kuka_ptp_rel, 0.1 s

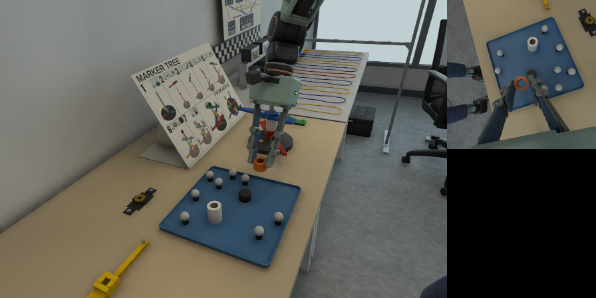R joints 13 41 -5 104 35 52 -139, 488 -24 120, -5 42 -90, 99 11 0, 31. Torso joints 414. Base. Camera 188 477 491, 54 -66 -51, -79 -61 -5

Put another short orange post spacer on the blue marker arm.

PTP_REL {A1 1.38, A2 -1.00, A3 -1.19, A4 -1.76, A5 0.27, A6 1.99, A7 2.77}
GRIP(19.7)
